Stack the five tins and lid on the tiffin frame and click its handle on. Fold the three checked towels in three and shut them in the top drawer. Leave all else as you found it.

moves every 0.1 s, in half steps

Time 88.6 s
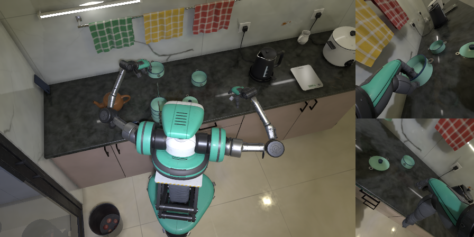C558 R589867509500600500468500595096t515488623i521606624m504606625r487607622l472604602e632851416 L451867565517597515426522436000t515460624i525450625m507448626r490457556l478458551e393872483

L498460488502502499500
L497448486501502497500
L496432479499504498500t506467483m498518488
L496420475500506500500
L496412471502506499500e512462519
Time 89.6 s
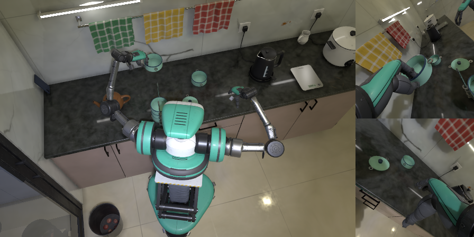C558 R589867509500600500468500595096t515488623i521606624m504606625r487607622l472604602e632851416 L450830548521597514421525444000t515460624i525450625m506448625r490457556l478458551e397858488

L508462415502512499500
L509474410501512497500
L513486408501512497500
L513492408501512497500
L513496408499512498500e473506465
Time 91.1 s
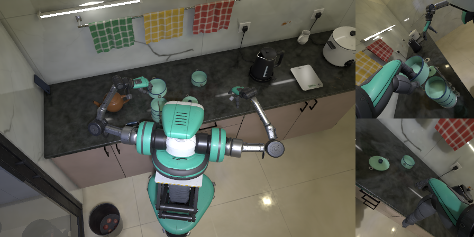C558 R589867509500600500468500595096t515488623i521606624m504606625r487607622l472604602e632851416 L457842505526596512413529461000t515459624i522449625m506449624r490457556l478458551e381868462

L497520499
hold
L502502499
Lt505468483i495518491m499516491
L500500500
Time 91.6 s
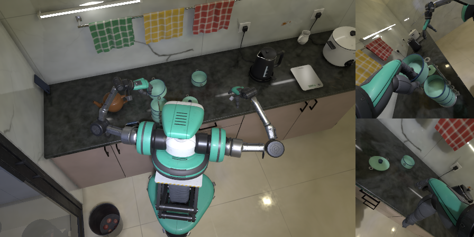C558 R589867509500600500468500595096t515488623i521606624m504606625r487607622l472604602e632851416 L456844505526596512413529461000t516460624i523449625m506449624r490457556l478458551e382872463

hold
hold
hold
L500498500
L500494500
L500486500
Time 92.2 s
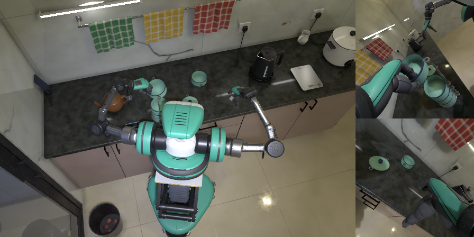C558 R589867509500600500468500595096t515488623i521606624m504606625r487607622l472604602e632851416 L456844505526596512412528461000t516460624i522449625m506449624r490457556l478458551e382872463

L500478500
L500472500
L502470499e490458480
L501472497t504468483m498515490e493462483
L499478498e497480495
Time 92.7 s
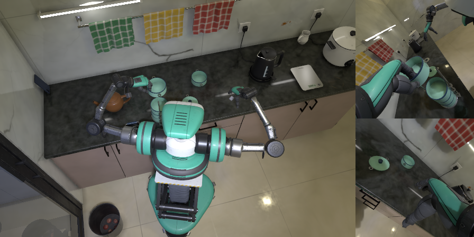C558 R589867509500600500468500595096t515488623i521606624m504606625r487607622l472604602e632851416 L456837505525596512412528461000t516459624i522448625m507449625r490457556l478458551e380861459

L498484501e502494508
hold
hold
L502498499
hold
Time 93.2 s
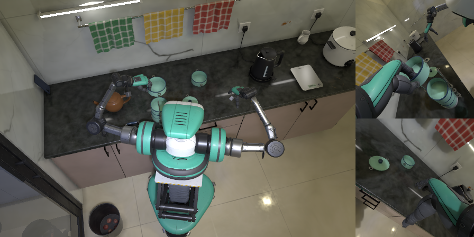C558 R589867509500600500468500595096t515488623i521606624m504606625r487607622l472604602e632851416 L456836505526596512412528461000t516459624i522448625m508449625r490457556l478458551e380861460

hold
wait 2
L500498500500502500500
L500500500500506500500
L500500500501508497500
L500500500501510497500
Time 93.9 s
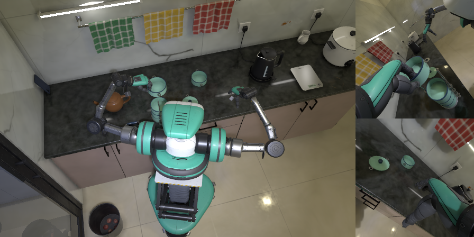C558 R589867509500600500468500595096t515488623i521606624m504606625r487607622l472604602e632851416 L456836505526596511411529464000t516459624i522448625m508449625r490457556l478458551e380861461

L498500501500510500500
L499500503500512500500
L501502502500512500500
L500502500500512500500
L500502500499514498500t503469484m497515491
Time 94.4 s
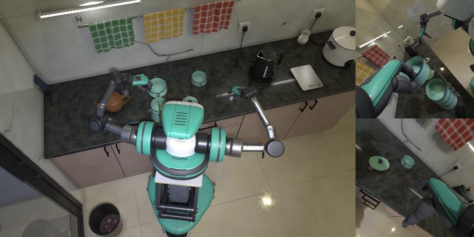C558 R589867509500600500468500595096t515488623i521606624m504606625r487607622l472604602e632851416 L456836505528596508408529473000t516459624i522448625m508449625r490457556l478458551e382863465

L500506500499512498500
L500510500500510500500
L500516500
L500520500
L499522498
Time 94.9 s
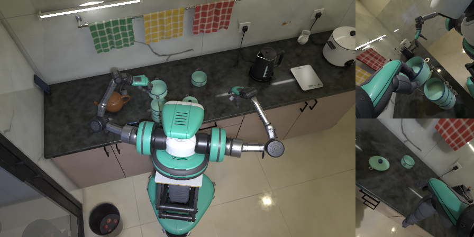C558 R589867509500600500468500595096t515488623i521606624m504606625r487607622l472604602e632851416 L456840506528596506406529480000t515459624i522448625m506449625r490457556l478458551e382866465

L499518498
L500514500e497510490
L500512500e499508494
L500508500
L500504500
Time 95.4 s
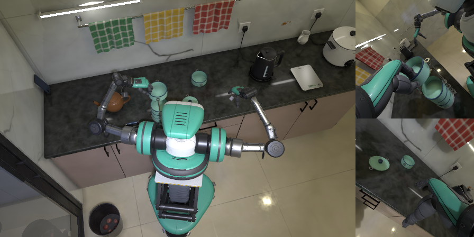C558 R589867509500600500468500595096t515488623i521606624m504606625r487607622l472604602e632851416 L456844505528596506406529480000t515459624i522448625m506449625r490457556l478458551e381868462

hold
hold
hold
L501500497
L501502497499498498500
L501506497497498499500
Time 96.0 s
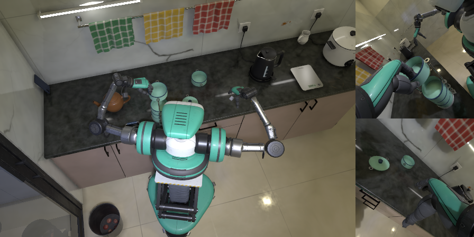C558 R589867509500600500468500595096t515488623i521606624m504606625r487607622l472604602e632851416 L456845505529596505407529479000t515459624i522448625m506449625r490457556l478458551e381869462

L501508497497498499500t502469484i497518491m498516490
L502508499
L500508500
L500508500
L500510500
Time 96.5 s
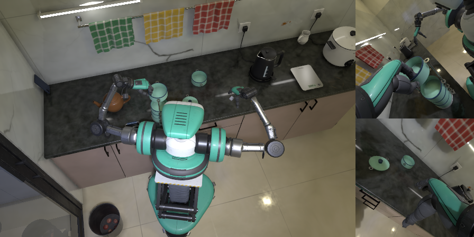C558 R589867509500600500468500595096t515488623i521606624m504606625r487607622l472604602e632851416 L457847505529596504407529478000t515459624i521448625m507449625r490457556l478458551e382872463

L499510498
L499510498
L502510499
L500508500
L500508500
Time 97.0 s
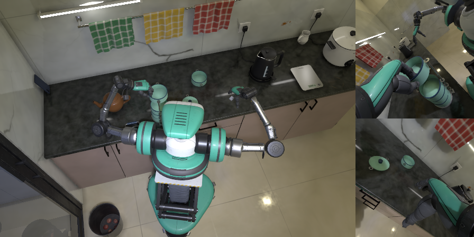C558 R589867509500600500468500595096t515488623i521606624m504606625r487607622l472604602e632851416 L457850505529596504407529478000t515459624i521448625m507449625r490457556l478458551e383876464

L500510500
hold
L500502500
hold
hold
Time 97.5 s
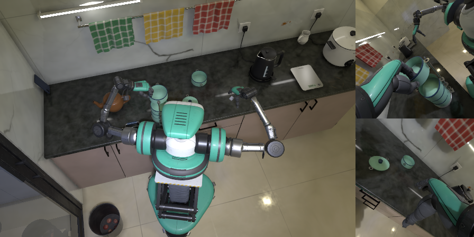C558 R589867509500600500468500595096t515488623i521606624m504606625r487607622l472604602e632851416 L457852505529596504407529478000t515459624i521448625m507449625r490457556l478458551e384878464

L499508498
L499520498
L500534500
L500544500
L500550500
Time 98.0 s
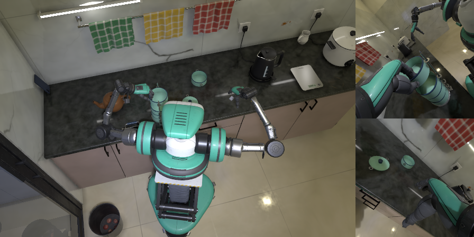C558 R589867509500600500468500595096t515488623i521606624m504606625r487607622l472604602e632851416 L457860505529596504407529478000t515459624i521448625m507449625r490457556l478458551e386886464

L500550500
L500546500
L500540500
L500528500t501470484
L501516497
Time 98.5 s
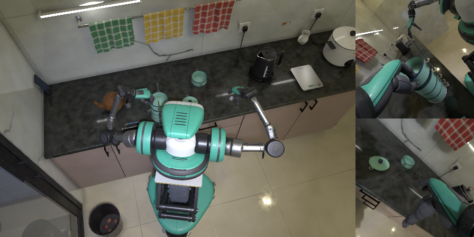C558 R589867509500600500468500595096t515488623i521606624m504606625r487607622l472604602e632851416 L457871505529596504407529478000t515459624i521448625m507449625r490457556l478458551e391898460

hold
L500500500
L500498500498500501500
hold
hold
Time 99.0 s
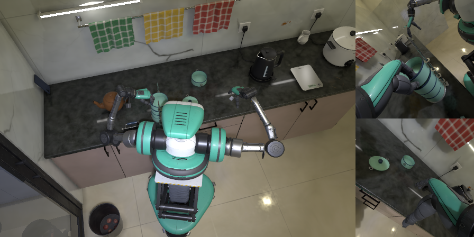C558 R589867509500600500468500595096t515488623i521606624m504606625r487607622l472604602e632851416 L457872505528596504407528478000t514459624i521448625m507449625r490457556l478458551e391898460

L500500500
L500502500502500499500
L500504500
L500506500
L500506500
L500506500
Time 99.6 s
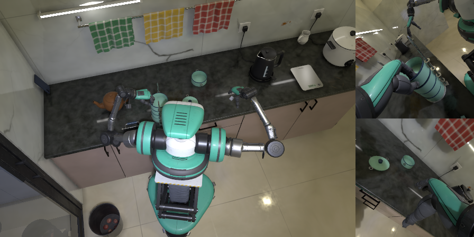C558 R589867509500600500468500595096t515488623i521606624m504606625r487607622l472604602e632851416 L457873505528596505407529478000t514459624i521448625m507449625r490457556l478458551e391899459

L500508500
L499508498
L497498499500500500500
hold
hold
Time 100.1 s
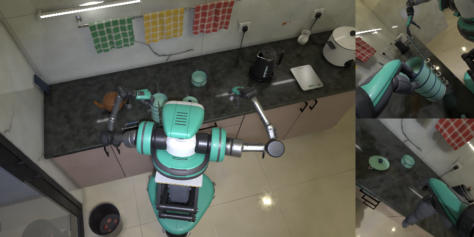C558 R590868509500600500468500595096t515488623i521606624m504606625r487607622l472604602e632851416 L457873505527596505406528478000t514460624i521449625m507449625r490457556l478458551e391899459

hold
L499498498
hold
Le482480478
Le464458460
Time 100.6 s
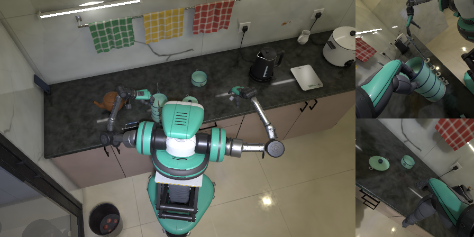C558 R589867509500600500468500595096t515488623i521606624m504606625r487607622l472604602e632851416 L457873505527596505406528478000t514460624i521449625m507449625r490457556l478458551e390898457

Le461448455
Le465448459
L500498500e473452465
Le479458468
Le483460471
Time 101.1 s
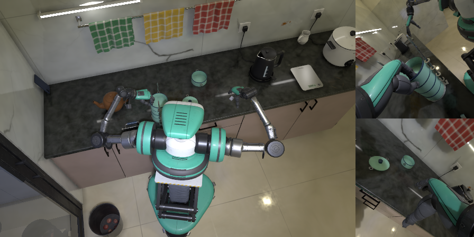C558 R589867509500600500468500595096t515488623i521606624m504606625r487607622l472604602e632850416 L456873505527596505406528478000t514460624i521449625m507449625r490457556l478458551e381884447

Le484464474
Le488466477
Le490468480
Le492470480
Le493474483
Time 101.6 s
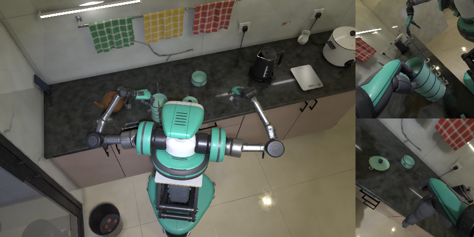C558 R589867509500600500468500595096t515488623i521606624m504606625r487607622l472604602e632851416 L456874505527596505406528478000t514460624i521449625m507449625r490457556l478458551e378875441

L500496500502500499500t501470485i498517492m498517489e494474485
Le496478488
Le496476488
Le496472484
Lm499516490e496476488
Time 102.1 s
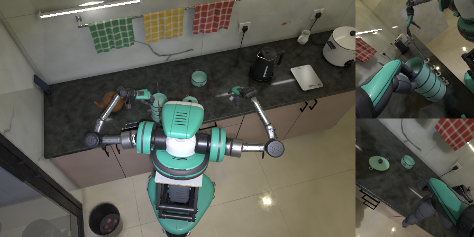C558 R589867509500600500468500595096t515488623i521606624m504606625r487607622l472604602e632851416 L457873505528596505406528478000t514459624i521448625m506449625r490457556l478458551e377868438

Le496474488
Le497482490
Re498492496 Le499476489
hold
hold
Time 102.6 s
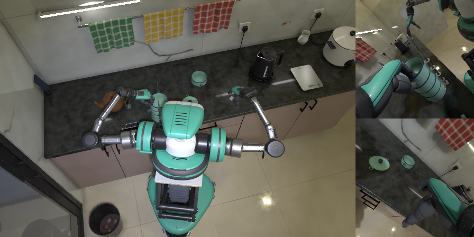C558 R589867509500600500468500595096t515488623i521606624m504606625r487607622l472604602e632850416 L456873505528596505406528478000t514459624i521448625m506449625r490457556l478458551e377862435

L500498500
hold
hold
Lt500478491i499514494m499512493
Lt500494498i500504499m500504498
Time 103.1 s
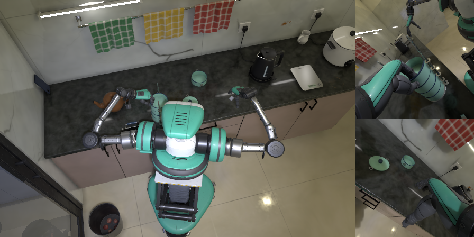C558 R589867509500600500468500595096t515488623i521606624m504606625r487607622l472604602e632850415 L457873505528596505407528478000t515460624i524449625m506449625r490457556l478458551e377863435

Lt500501500i499499500m500499500
Li498498500
Lt499501500i499498500m500498500
Lt499501500i499498500m500498500
Lt500506500i499493500m500492500r500501502l500501501
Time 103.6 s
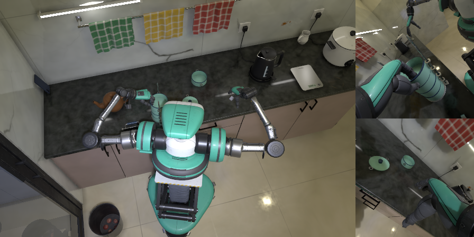C558 R589867509500600500468500595096t515488623i521606624m504606625r487607622l472604602e632850415 L456873505528596505407528478003t514463624i521445626m506445625r490457556l478458551e377863435

Lt500512500i501488500m500488500r500502503l500501504
Lt501509500i502490500r500502507l500501503
Ll501501505
Lm500498500r500500503
Li501499500r500500502l500500503
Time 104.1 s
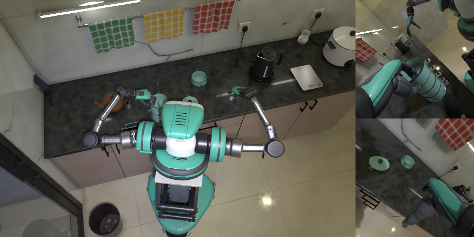C558 R589867509500600500468500595096t515488623i521606624m504606625r487607622l472604602e632850415 L457873505528596505407528478024t515473624i523434626m506434625r490459563l478460557e377863435

Lr500500502l500500502
Lr500500502
Ll501500501
Lr500501501l501500501
hold
Ll500501501
hold
L500500500
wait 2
L500490500
L497478499
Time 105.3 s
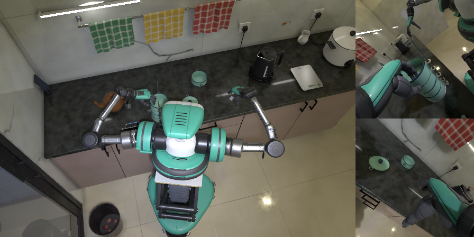C558 R589867509500600500468500595096t515488623i521606624m504606625r487607622l472604602e632850415 L456872505528596505407528479024t515473624i524434626m506434625r490460566l478461560e377863435

L497462499
L496448500e499500528
L483438502498494501500e500502530
L467436506497486504500e499502521
L450454508496478505500e500506500
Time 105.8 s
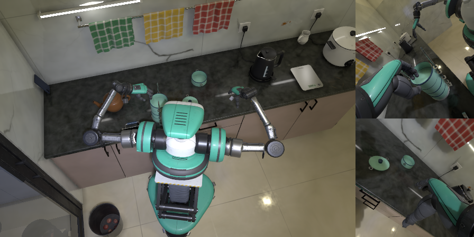C558 R589867509500600500468500595096t515488623i521606624m504606625r487607622l472604602e632851416 L451858506526596506408526472024t515473624i524433626m506434625r490460566l478461560e377863441

Re501500502 L435476509497472506500e499514485
L429490510497468506500
L430492512497468506500
L430494512495468507500
L429492515495466507500
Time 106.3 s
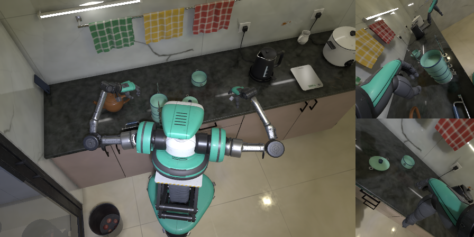C558 R589867509500600500468500595096t515488623i521606624m504606625r487607622l472604602e632851416 L432855509518598509419520445024t515473624i524433626m506434625r490460566l478461560e377866436

L430492514495466507500
L430492512496468509500
L429492510496468509500e499498489
L431494511495468507500e500494491
L438494512497472506500e500496496
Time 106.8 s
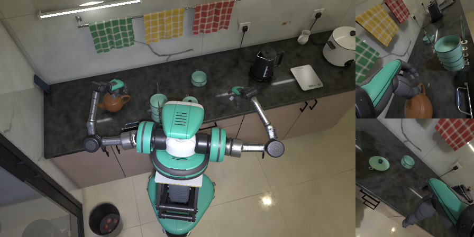C558 R589867509500600500468500595096t515488623i521606624m504606625r487607622l472604602e632851416 L413853512510599508438512422024t515473624i524433626m506434625r490460566l478461560e377867433

L445494511497476508500e499498498
L455494508498480505500
L465496507497484504500
L476496506499488503500
L486498503499492503500
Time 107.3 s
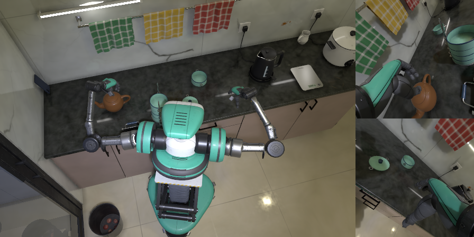C558 R589867509500600500468500595096t515488623i521606624m504606625r487607622l472604602e632851416 L403852514505600508450509414024t515473624i524433626m506434625r490460566l478461560e377866434

hold
hold
hold
B499499503
B495494513
B490487527
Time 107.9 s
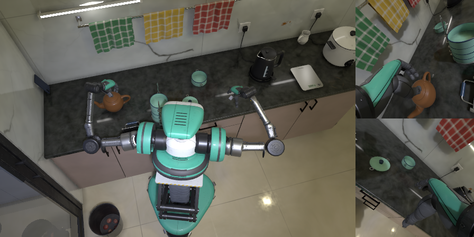C558 R588867510500600500466500594096t515488623i521606624m504606625r487607622l472604602e633851417 L401853511504600507453508412024t515473624i524433626m506434625r490460566l478461560e378866431

B485480541
B481474553
B478469562
B476466569
B475464573
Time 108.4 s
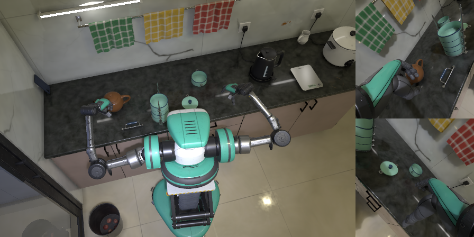C558 R580867514500600500446500584096t515488623i521606624m504606625r487607622l472604602e643851432 L397852474503600508474509404024t515473624i524433626m506434625r490460566l478461560e390866394

B475464574
B476465572
B478468566
B480472557
B484478545
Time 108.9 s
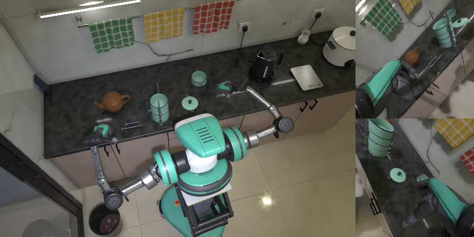C558 R570867516500600500428500569096t515488623i521606624m504606625r487607622l472604602e651851453 L402852434500600509497509400024t515473624i524433626m506434625r490460566l478461560e415866353

B488485532
B493492518
hold
hold
hold
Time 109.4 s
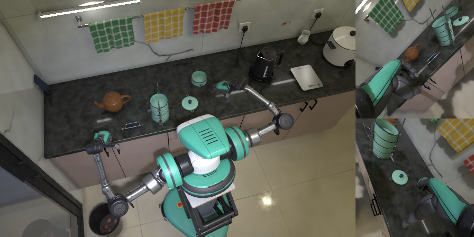C558 R567867517500600500424500566096t515488623i521606624m504606625r487607622l472604602e652851458 L404852427500600509502509400024t515473624i524433626m506434625r490460566l478461560e423866344

hold
hold
hold
hold
hold
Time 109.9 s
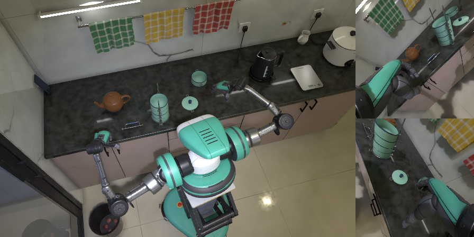C558 R568867517500600500425500566096t515488623i521606624m504606625r487607622l472604602e652851458 L404852427500600509502509400024t515473624i524433626m506434625r490460566l478461560e423866344

Rr500499500
Ri501500500m501500500r500480501l501492504
Ri502500500m502500500r501448487l503463506
Ri502500500r502438457l507439486
Rr502460448l506448460
